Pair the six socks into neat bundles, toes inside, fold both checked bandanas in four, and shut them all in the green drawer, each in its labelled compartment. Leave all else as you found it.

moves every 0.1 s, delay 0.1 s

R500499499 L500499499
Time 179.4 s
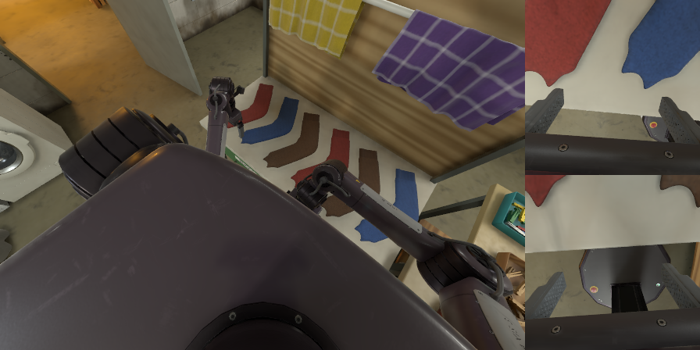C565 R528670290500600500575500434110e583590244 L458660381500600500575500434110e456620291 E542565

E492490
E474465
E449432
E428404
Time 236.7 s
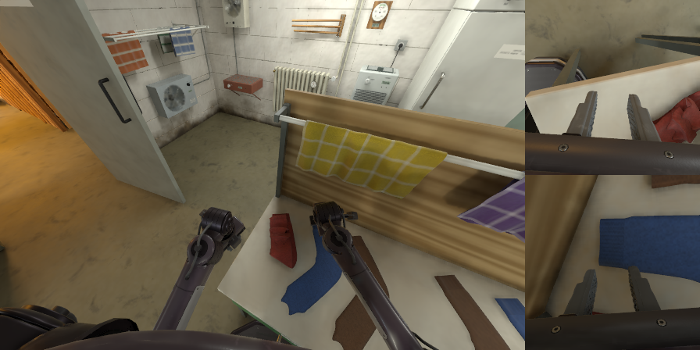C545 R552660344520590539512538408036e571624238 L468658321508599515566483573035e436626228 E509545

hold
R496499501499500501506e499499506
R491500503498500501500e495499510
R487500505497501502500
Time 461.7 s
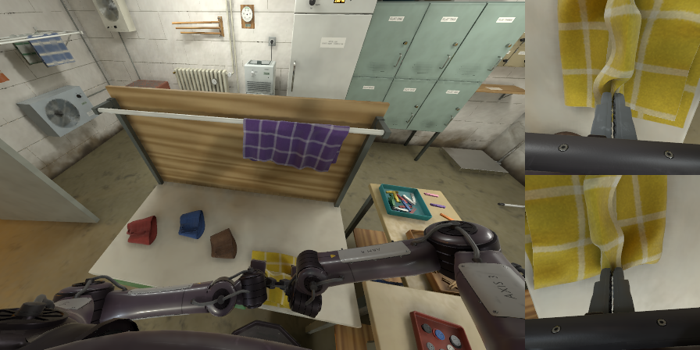C545 R523678296506591541511459590002e588582285 L491678301505591541488541410002e400612264 E509545

R500505497501500500500 L500505495501500499500
R500503498 L500503497
R499501498501500500500 L500501499501500500500
hold
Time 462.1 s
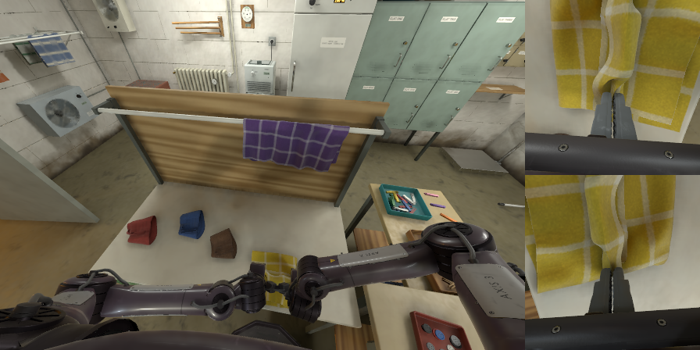C545 R523680295506590542512457590002e587583284 L490680300506591542489542410002e400611268 E509545

hold
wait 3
R500500500
R500500501 L501499499
hold
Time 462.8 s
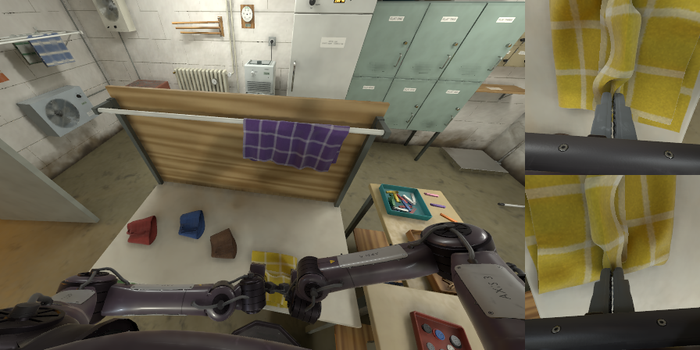C545 R523681295506590543512457590002e587583284 L491680300506591542489542410002e400611269 E509545

hold
hold
L500500498
R499499498
R499500496 L500500498
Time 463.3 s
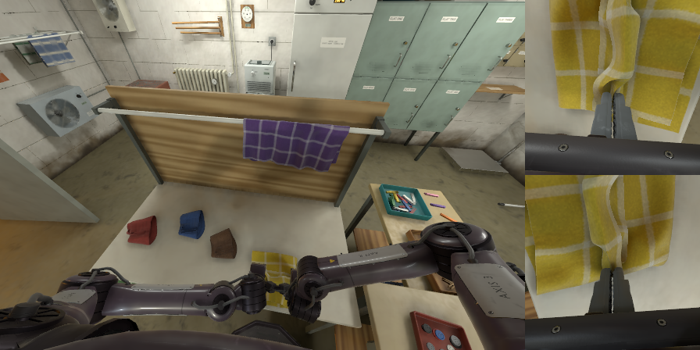C545 R523681295506590543512457590002e587583284 L491680299506591542489542410002e400611269 E509545

R500501494 L500501497501500500500
R500501493501500500500 L499502495
R500501492 L499502495502500500500
R499501490502500500500 L499502494
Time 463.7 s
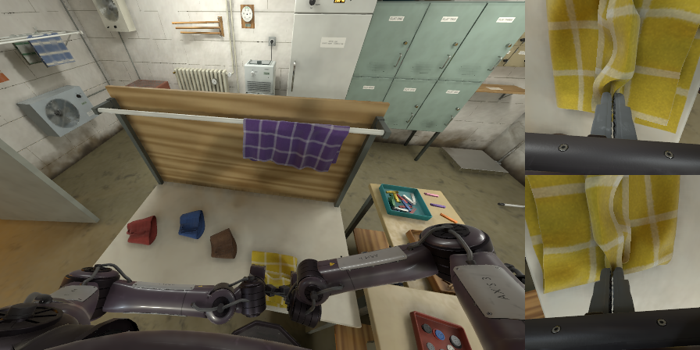C545 R522681293506590543512456589002e587584284 L491681298506590543489543411002e400610271 E509545

R499501491 L499502495
R499501493 L499501495501500500500
R500501494 L499501495
R500500496501500499500
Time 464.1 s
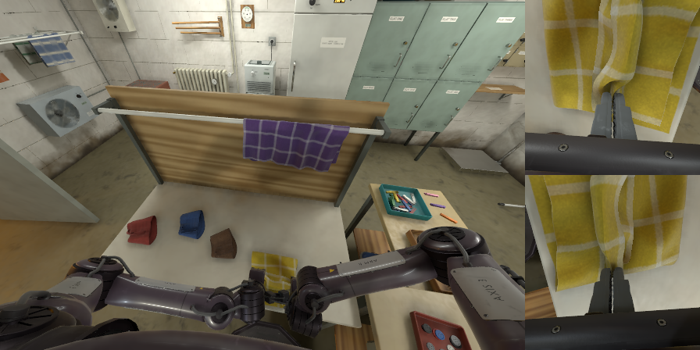C545 R522682290506589545512455589002e587586283 L490682297506589545488545412002e401608275 E509545

R500500498
hold
hold
R500499499500500500538 L500500499501500500538
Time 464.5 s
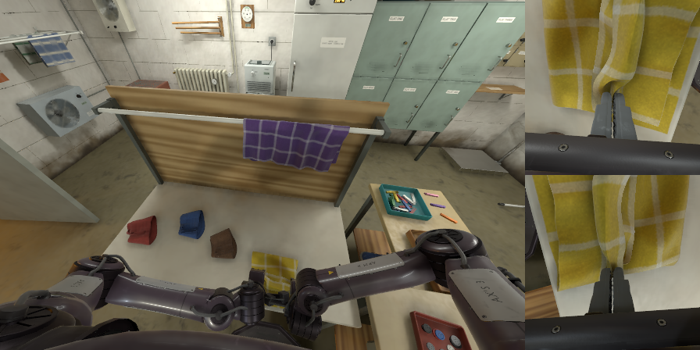C545 R522682289507589545511454588002e586587283 L490682296506589545488545412002e401608276 E509545

hold
L500499499
hold
hold
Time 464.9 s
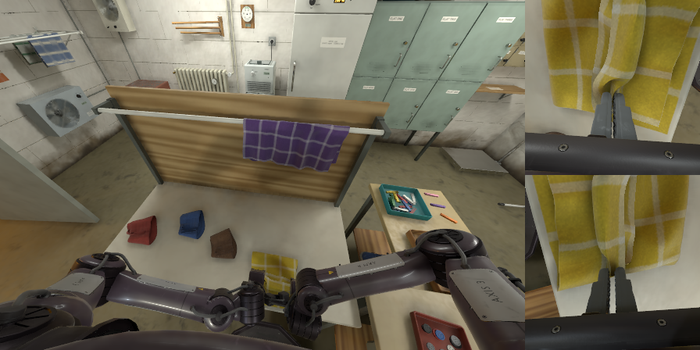C545 R522682289506589545511455588013e586587283 L490682296506589545488546412002e401607277 E509545

hold
hold
hold
hold
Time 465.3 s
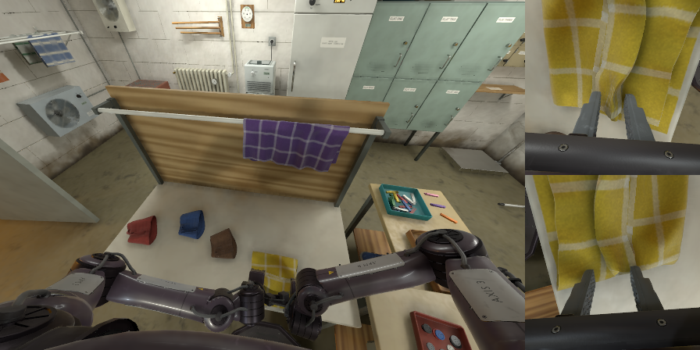C545 R522682289507589545511455588040e586587283 L490682296506589545488546412034e401607277 E509545

hold
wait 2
R500499499500500501500 L500499498
hold
R500499498 L500498498
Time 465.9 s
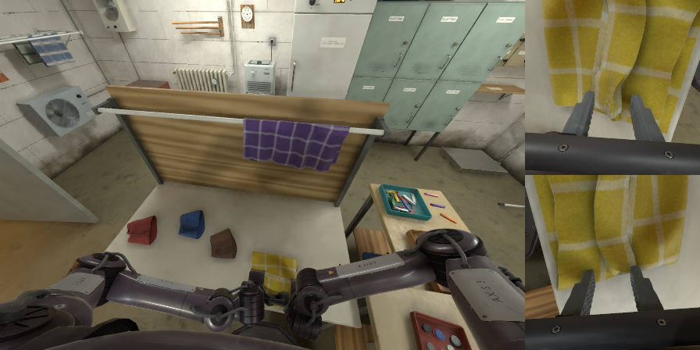C545 R522682289506589545511455588040e586587283 L490682296506589545488546412040e401607277 E509545

R500499496499500500500 L500498497499501500500
R499498495498500500500 L500498495
R499497493497500501500 L499498492498500501500
R499497492497500501500e501500499 L499497492496500501500
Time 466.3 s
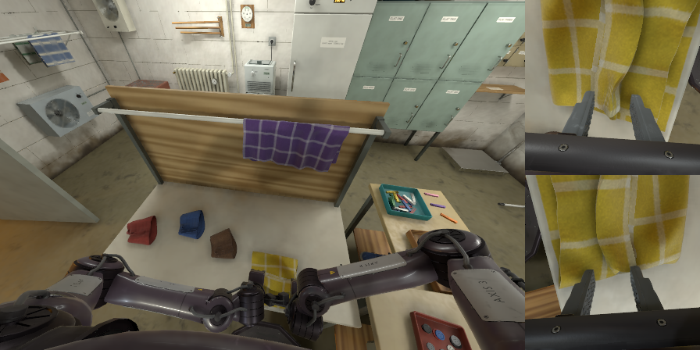C545 R522682289506590544512456589040e587587282 L490682295506589544488545411040e401607276 E509545

R499498492496500500500e501502499 L500498490495500501500
R498498491494500501500e502502497 L499499490495500501500
R499499491494501501500 L499499491494500501500
R499500493494501501500 L498500492494500501500
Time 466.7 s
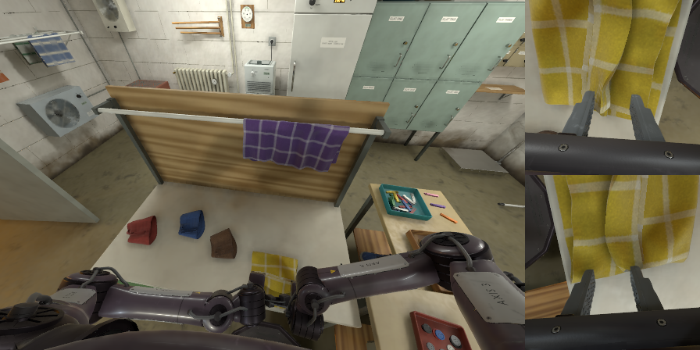C545 R522681285504593537512462592040e588588281 L490681292505592538487538409040e399611268 E509545

R499500495495500500500 L499500493496500500500
R500500497497500500500 L499500495498500500500
L500500498499500500500
R500500499
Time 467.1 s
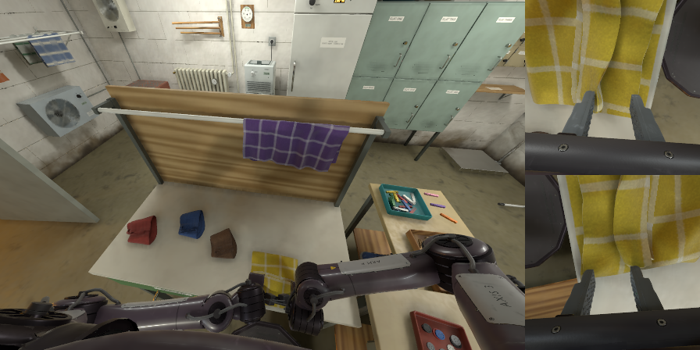C545 R521681283504595530513469594040e588588281 L489681289504595532487532406040e399614258 E509545

hold
hold
R500498499499499500520 L500498499499500500520
R500496500498499500500 L500496500498500500500
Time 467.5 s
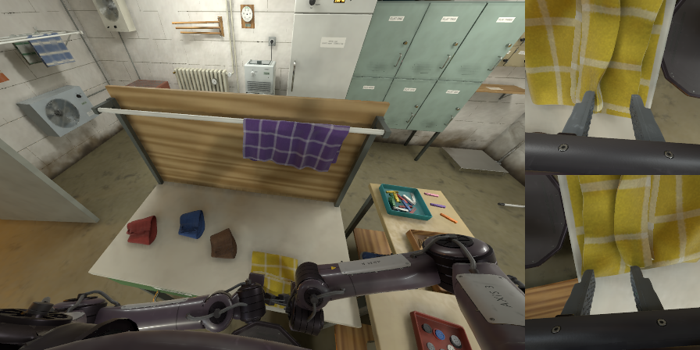C545 R521681283504595530513470594040e588588281 L489681289504595531487531406040e399614258 E509545

R500494501497500501500 L502494501496500501500
R499493503495500501500 L501493503495499501500
R499493505493500501500 L500493504493499501500
R499494507492500501500 L500493506491500501500
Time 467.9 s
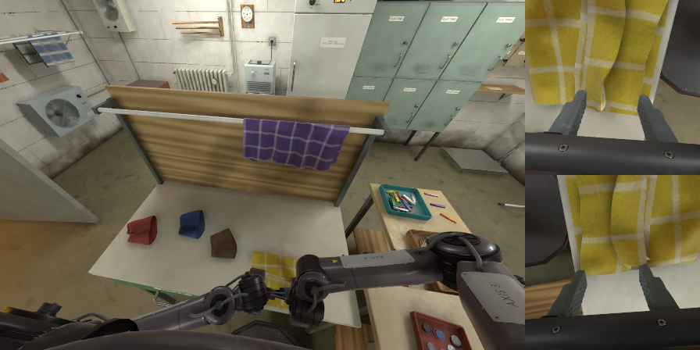C545 R521678284503597524513476596060e589587281 L490678291503597524487525404060e402618248 E509545

R499495509491500501500 L500496508490500502500
R499497511490500501500 L499498510491500502500
R499499511489500502500 L500499511491499502500
R499501511490500502500 L500501510490499502500
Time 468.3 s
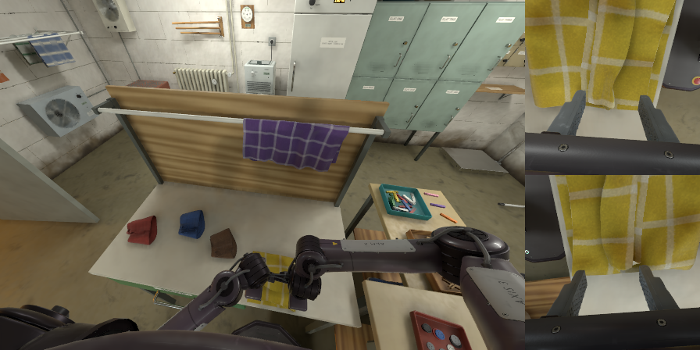C545 R520677289501600510513490599060e590584283 L489677295501600510487510401060e417624232 E509545

R499502510492500501500 L500501508491500501500
R499502507493500501500 L500501506493500501500
R499501504495500501500 L500501504495500501500
R499500503497500500500 L500501502
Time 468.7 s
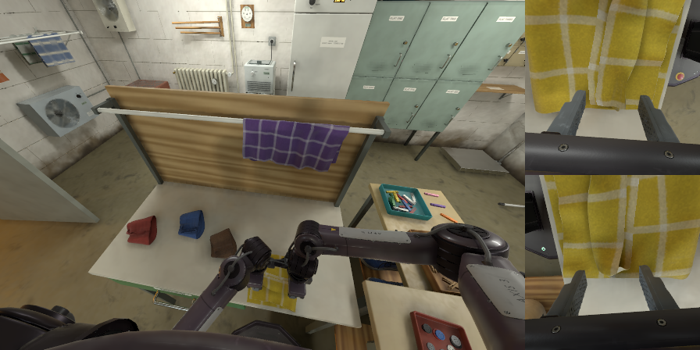C545 R520678292499600498513502599060e589583283 L489678298500600497487497401060e432626229 E509545

L500500501499500500500
hold
R500500499500500500500
R500500499 L500499499
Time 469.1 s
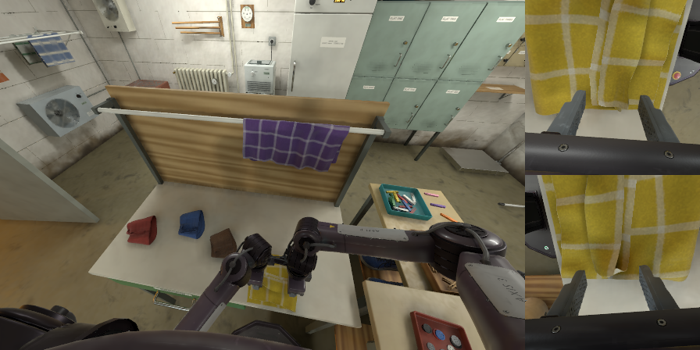C545 R520678293499600495513505599060e588583284 L490678298499600494487494401060e435626230 E509545

hold
R500501499 L500500500
R500502499 L499502500
R500504499499500500500 L499504499
R499505500 L500505499
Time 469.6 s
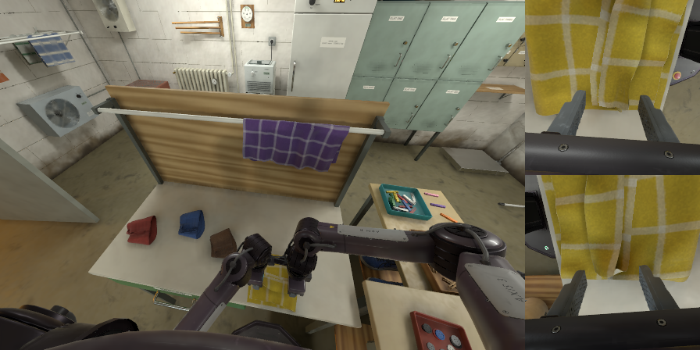C545 R520678293499600495513505599060e588583284 L490678299499600495487494401060e435626230 E509545

R499506500 L500506500
R500507499499500500500 L499507500499500500500
R500507498 L499507498
R499506497 L500505496
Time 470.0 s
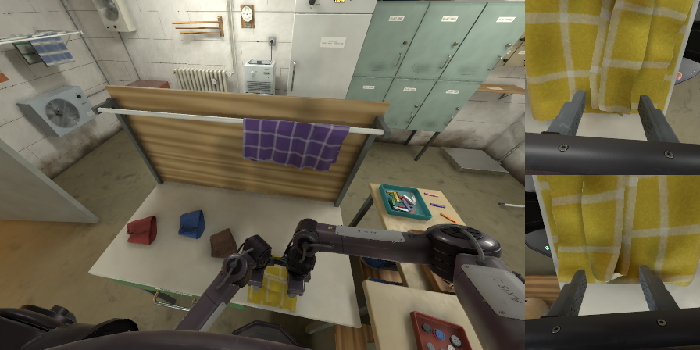C545 R520681293499600493513507599060e587584284 L489681299499600494487494401060e435626230 E509545

R499504494 L499504494
R499503491e500499500 L498503492
R499502490 L498501490
R498500490 L498500489
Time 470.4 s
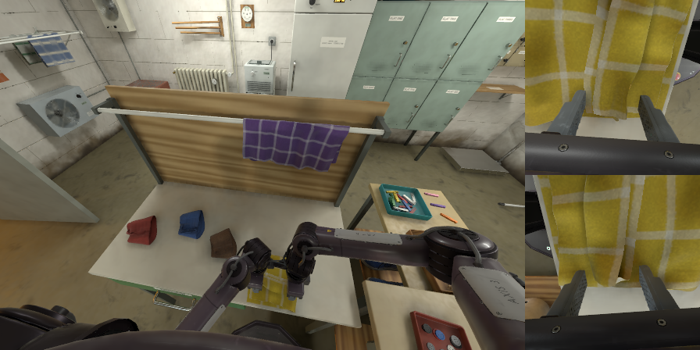C545 R520684291499600493513507599060e587585283 L489683297499600493487493401060e434626229 E509545

R498499488 L498500489
R498499488 L499499488
R498500488 L499499487
R498500488 L498500488
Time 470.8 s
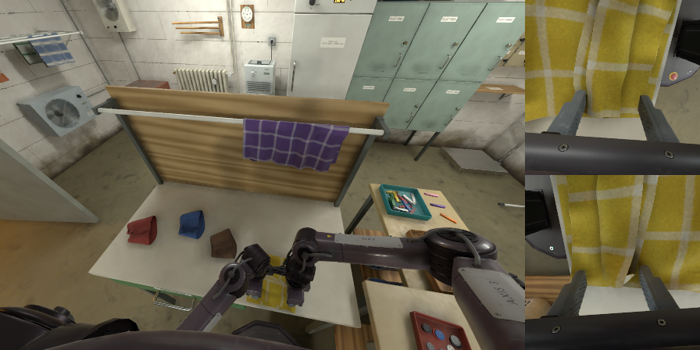C545 R519684287499600493513507599060e587586283 L489684292499600494487493401060e431625226 E509545

R498499488 L498500489
R498499488 L498499488
R498499488 L498499487
R498499487 L498499487
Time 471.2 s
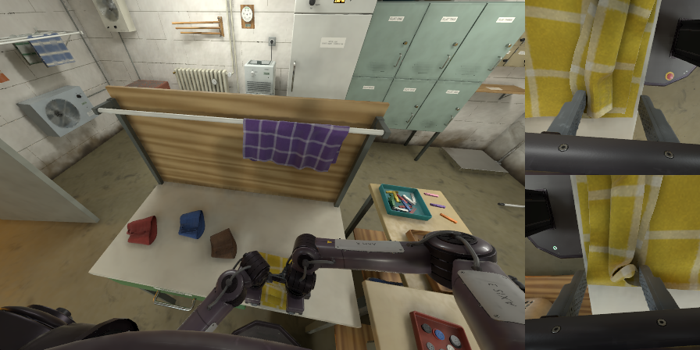C545 R518684282499600493513507599060e587587282 L488684287499600493487493401060e428624224 E509545

R498499487 L498499487501500500500
R498498487501500500500 L498498486
R498497486 L498498486
R498497486501500500500 L498497487501500500500
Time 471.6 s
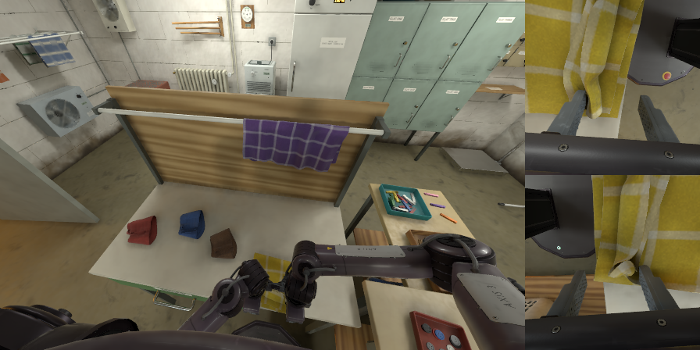C545 R518684277499600493513507599060e588589281 L487683282499600494487494401060e423623222 E509545

R498495487502500500500 L498495488502500500500
R499493488502500500500 L498492488503500500500
R499491490503500499500 L498491490503500500500
R498490492503500499500 L499491493502500499500
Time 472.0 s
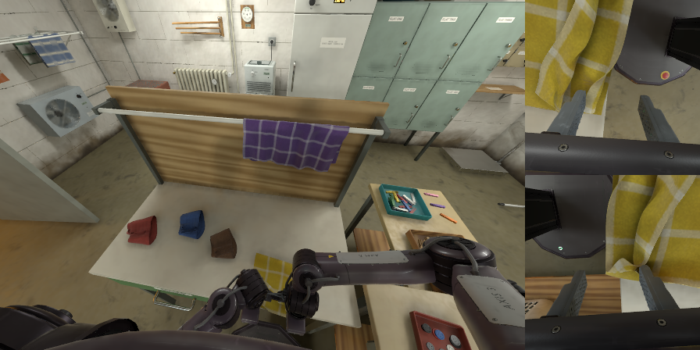C545 R517682271499600496513504599060e588589280 L487681276499600497487497401060e416621222 E509545

R498492495502500500500 L499492495502500499500
R500495497501500500500 L499494496
R500497498
hold
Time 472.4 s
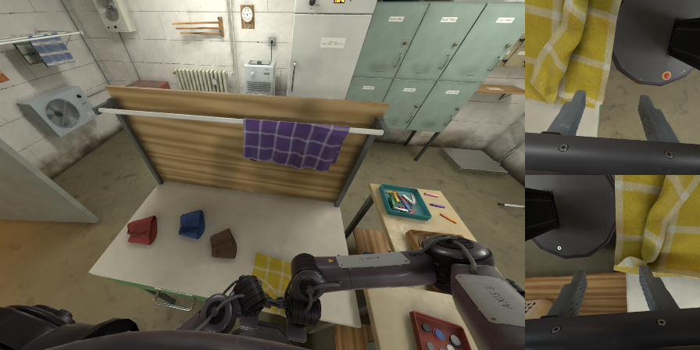C545 R517678269500600499513501599060e588589281 L486678274500600500487500401060e412620223 E509545

hold
hold
R502497500e500493505 L500498500500501500540
R504494501e501487508 L500496501500502500500
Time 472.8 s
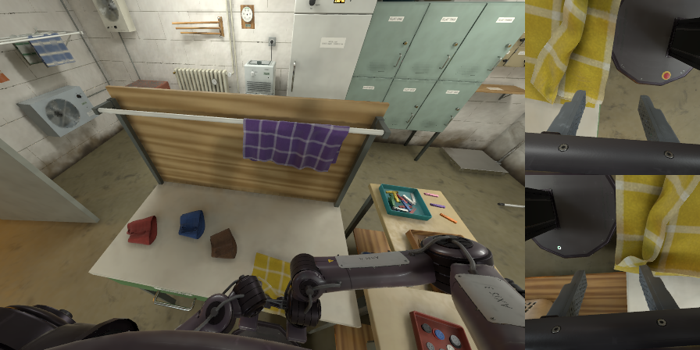C545 R517678269500600499513501599060e587589281 L486678274500600500487500401060e412620223 E509545

R506490503501500500500e503484508 L500493503500504500500
R508486504e507483505 L501491505500505500500
R512484507e510479504 L501491508500506500500
R514483509e511474504 L501491511500508500500
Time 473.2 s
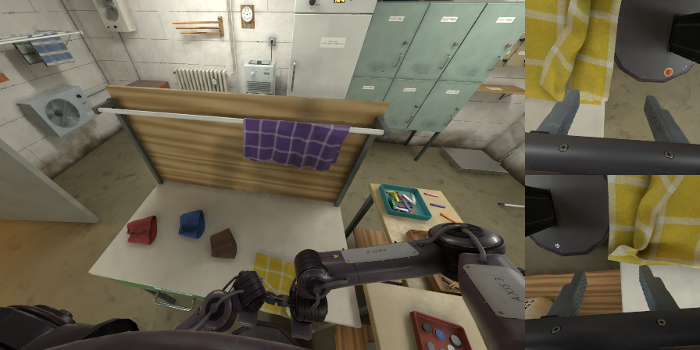C545 R520673271500600500513500599060e589583284 L486674276500600500481500402081e414620222 E509545

R516485511e514477499 L501493512499509501500
R517487512 L502496514498509501500
R517489514 L502499515498510501500
R517490515 L502500515498510501500
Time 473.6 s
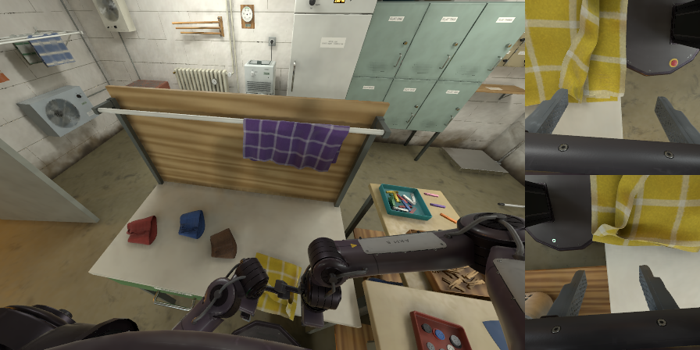C545 R527667276500600500513500599060e595573283 L487672283499600498467498405100e421622221 E509545

R517490515 L501500516498509501500
R518490516 L501501516498509501500
R518491516 L501502513499508501500
R517491516 L501503511499505500500
